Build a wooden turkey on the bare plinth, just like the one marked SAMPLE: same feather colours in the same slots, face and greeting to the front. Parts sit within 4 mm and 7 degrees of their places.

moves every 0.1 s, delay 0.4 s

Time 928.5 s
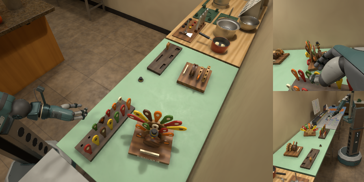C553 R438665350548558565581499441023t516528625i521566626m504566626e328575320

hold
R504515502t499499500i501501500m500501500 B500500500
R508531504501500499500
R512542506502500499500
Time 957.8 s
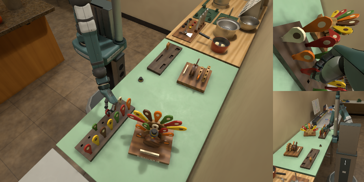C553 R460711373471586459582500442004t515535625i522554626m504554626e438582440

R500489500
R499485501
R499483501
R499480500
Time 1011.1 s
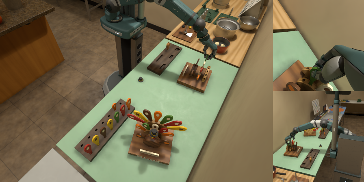C553 R623689467499599488592496462002t516538624i521556626m504555626e523612525

R499505498
R499504498
R499504498
R498504498
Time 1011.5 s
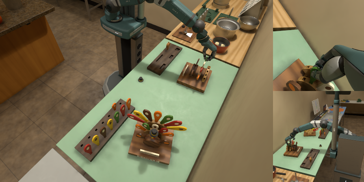C553 R623692467499599488592496461002t516538624i521556626m504555626e523613525

R499503498
hold
hold
R499500500
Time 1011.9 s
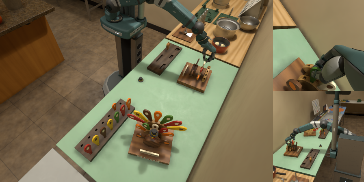C553 R622694466499599487592496461002t516538624i521556626m504555626e523614524

Rt502513496i499491497m500495498
Rt501504499i500497499m500498499
Rt500499500i500501500m500501500
Rt500497500i500503500m500503500
Rt500495500i500505500m500505500
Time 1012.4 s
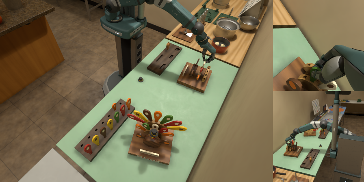C553 R622694465499599487592496461002t516538624i520556626m504555626e523614524

Rt499490500i500510499m500511499
Rt499493500i500507499m500509499
Rm500505500
hold
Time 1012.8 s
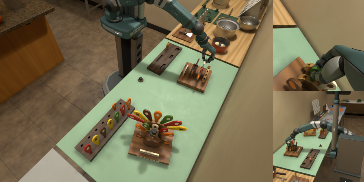C553 R622694465498599487592496461009t516535624i520559626m504558626e523614524

Ri501500500
R500497501
R500483502500501499500
R498468504501502498500
R495463507503506495500
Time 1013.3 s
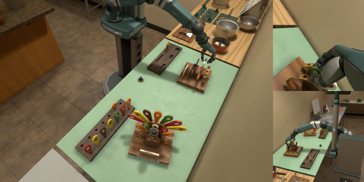C553 R622694465498599487592496461023t515528624i521566625m504566625e523614524

R491469510505510492500
R490480510507512490500
R489489510507513489500
R489495510507512489500
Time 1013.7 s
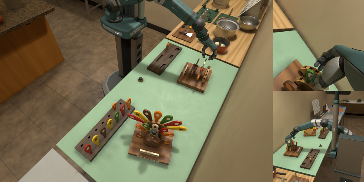C553 R621684467502599489590494457023t515527624i521566625m504566625e521607526

R489498510508512489500
R489500510508512489500
R489501510508512489500
R489502510508511488500
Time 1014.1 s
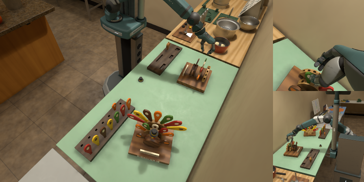C553 R617677472517599498579485441023t515527624i521566625m504566625e514596530

R488503510508511488500
R488503510509511488500
R488504509509510488500
R489505509509510488500
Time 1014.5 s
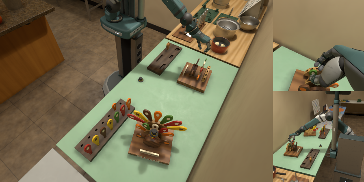C553 R613678476534594505564481426023t515527624i521566625m504566625e510590532

R489504510510510488500
R489505510510509488500
R488505510509509488500
R488505510509509487500
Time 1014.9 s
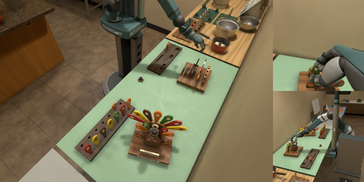C553 R609679480552585510548481414023t515527624i521566625m504566625e507587534

R489506510510508487500
R489506510510508487500
R489506510510507488500
R490506509510506488500
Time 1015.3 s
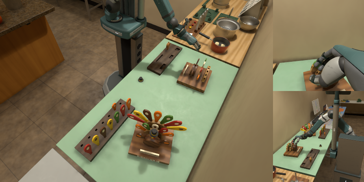C553 R605680485568572513533486406023t515527624i521566625m504566625e505585535

R492505507508505490500
R495503504505503494500
hold
R500500501
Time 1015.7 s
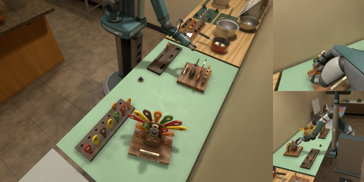C553 R601682489582556515521496402023t515527624i521566625m504566625e506585535

hold
hold
hold
B502500500
B507500498
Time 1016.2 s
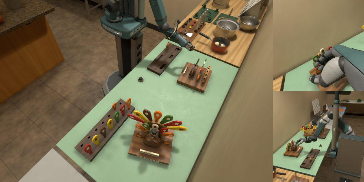C553 R600683490585551515518499402023t515527624i521566625m504566625e506586535

B514500496
B522500493
B529500491
B536500488
B543499486
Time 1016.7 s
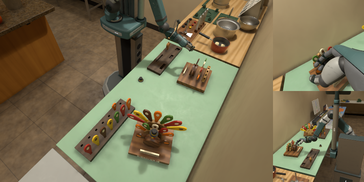C553 R598683488585551515518499402023t515527624i521566625m504566625e504586533

B549499485
B554499485
B559499484
B563499482
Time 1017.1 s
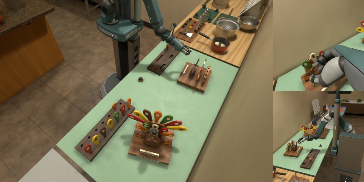C553 R587683474585551512515499401023t515527624i521566625m504566625e494586520

B566499481
B570499479
B572498478
B572498478
